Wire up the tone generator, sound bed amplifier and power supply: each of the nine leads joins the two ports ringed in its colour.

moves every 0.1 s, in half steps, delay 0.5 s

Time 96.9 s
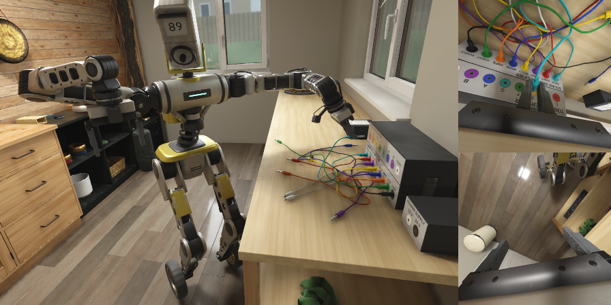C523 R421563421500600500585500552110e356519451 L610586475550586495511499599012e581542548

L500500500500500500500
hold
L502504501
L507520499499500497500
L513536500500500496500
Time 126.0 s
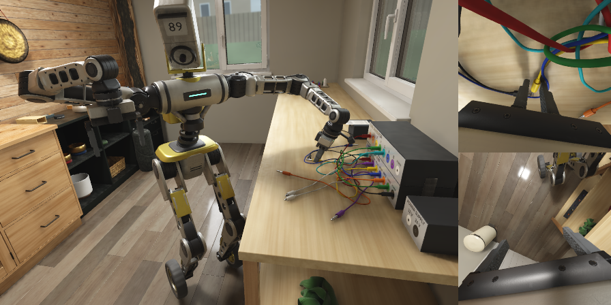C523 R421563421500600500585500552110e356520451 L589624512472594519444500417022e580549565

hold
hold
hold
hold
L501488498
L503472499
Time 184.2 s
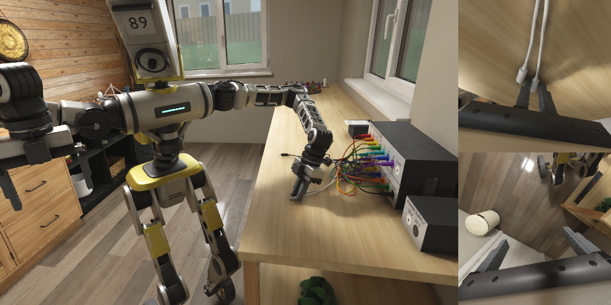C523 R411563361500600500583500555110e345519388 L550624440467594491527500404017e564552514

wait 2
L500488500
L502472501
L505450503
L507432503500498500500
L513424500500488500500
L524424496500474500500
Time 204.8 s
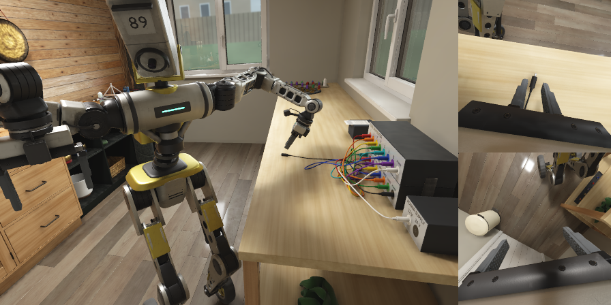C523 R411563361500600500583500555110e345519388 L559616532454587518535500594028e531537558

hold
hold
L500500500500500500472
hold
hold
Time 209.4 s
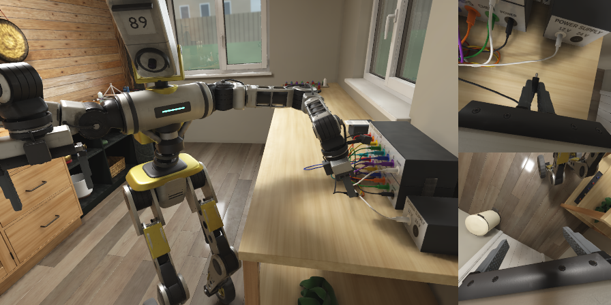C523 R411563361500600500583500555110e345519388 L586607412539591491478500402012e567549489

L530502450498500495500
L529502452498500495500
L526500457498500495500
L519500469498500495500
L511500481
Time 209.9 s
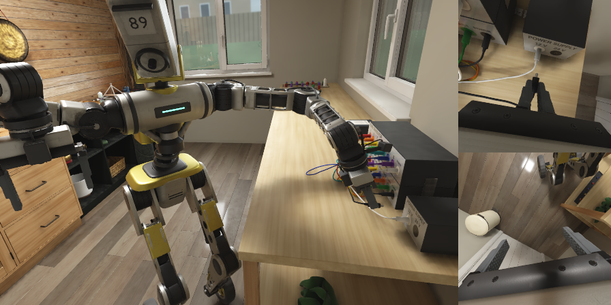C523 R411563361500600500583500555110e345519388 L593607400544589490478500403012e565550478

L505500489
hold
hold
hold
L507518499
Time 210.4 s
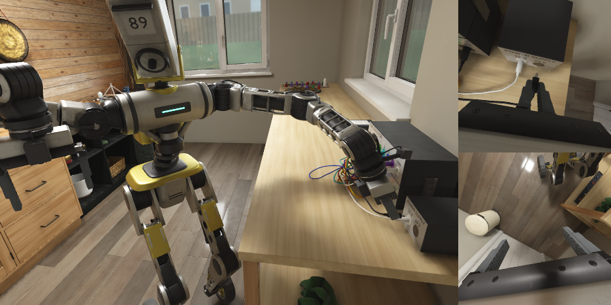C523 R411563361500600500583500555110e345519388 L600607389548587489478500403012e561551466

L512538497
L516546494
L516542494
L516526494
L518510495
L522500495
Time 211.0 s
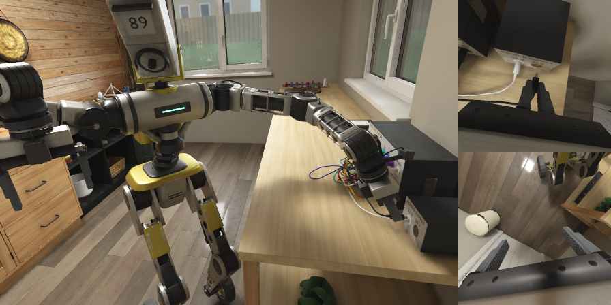C523 R411563361500600500583500555110e345519388 L601609388548587489478500403012e560552464

L521500492
L513500495
hold
L511500496497500497500
hold
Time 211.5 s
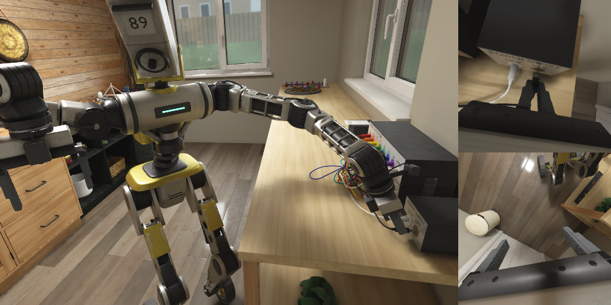C523 R411563361500600500583500555110e345519388 L606617387548587489478500403012e557556460

hold
L518500495
L526500492
L523500493
hold
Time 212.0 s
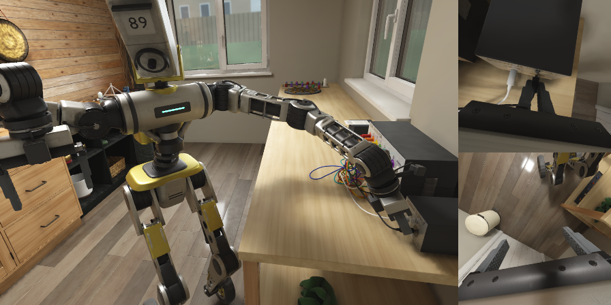C523 R411563361500600500583500555110e345519388 L607617387547587490478500402012e556556459

L506500496
L498500499
hold
hold
L498500499
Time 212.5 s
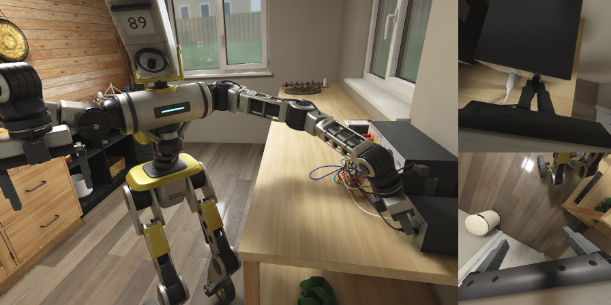C523 R411563361500600500583500555110e345519388 L609617386547588490478501402012e555557457

hold
L498500499500500500516
hold
hold
hold
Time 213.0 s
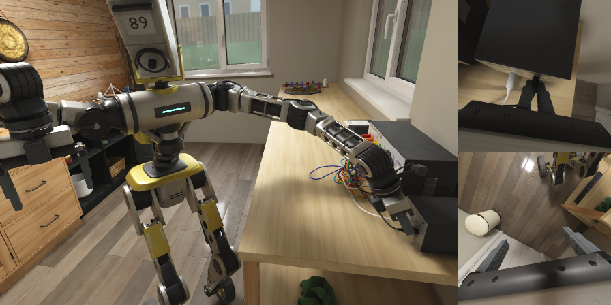C523 R411563361500600500583500555110e345519388 L609617386548587489478500402012e557557459

L499498502
L493488501
L488472503
L476452513e520470529
L465436523501500498500e525464547
L460430543498500495500e531464567
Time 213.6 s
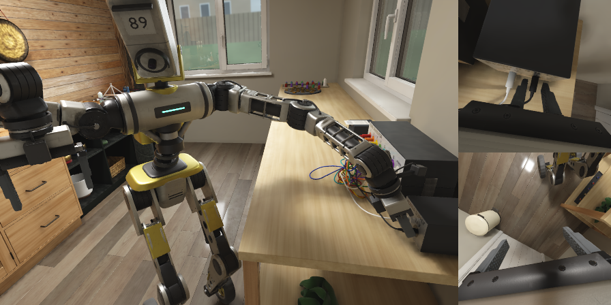C523 R411563361500600500583500555110e345519388 L608617386548587489478500402028e556557459

L458430562498500490500e531464580
L459434580499498488500
L458436586499498488500
L457434588497500488500
L457434588498500486500
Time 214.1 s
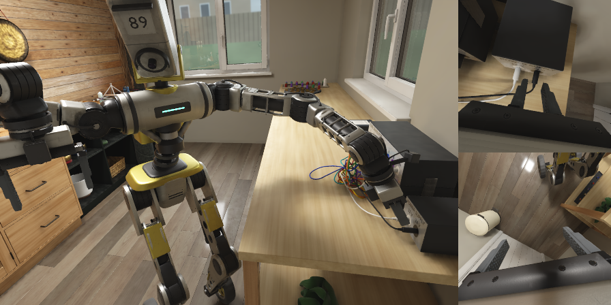C523 R411563361500600500583500555110e345519388 L603608389549586489478500403028e560551465

L459434589498500486500
L460434587498500486500
L461436585499498488500
L463442580499498488500
L472456560500500491500
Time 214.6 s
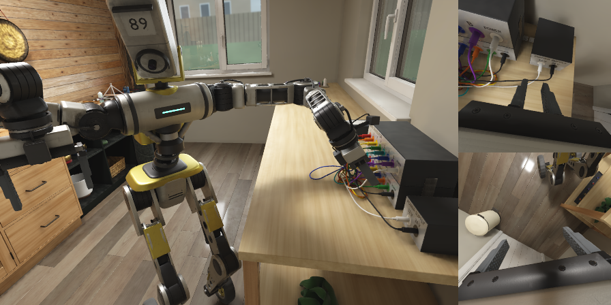C523 R411563361500600500583500555110e345519389 L592589409558580486478499403028e567543489

L482472538501500494500
L492486518
hold
hold
hold
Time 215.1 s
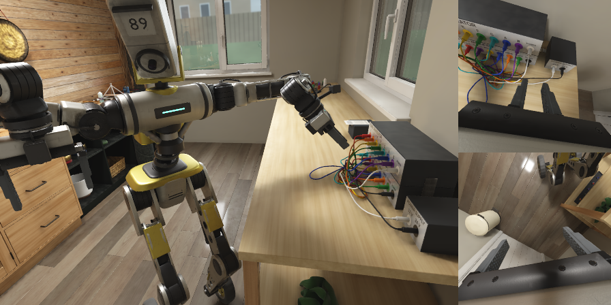C523 R411563361500600500583500555110e345519388 L581572432568571484478499402028e565540510

hold
hold
hold
hold
hold
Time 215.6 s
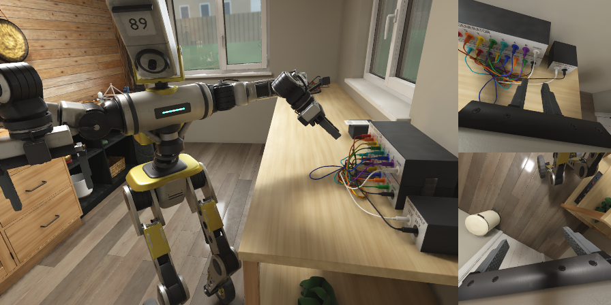C523 R411563361500600500583500555110e345519388 L579568437570570484478500403028e564540513

hold
hold
hold
hold
hold
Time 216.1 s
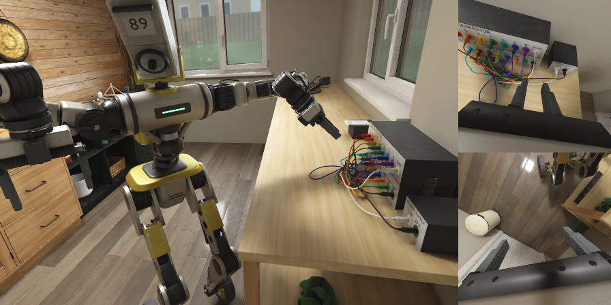C523 R411563361500600500583500555110e345519388 L579568437570570484478500402028e564540513

done
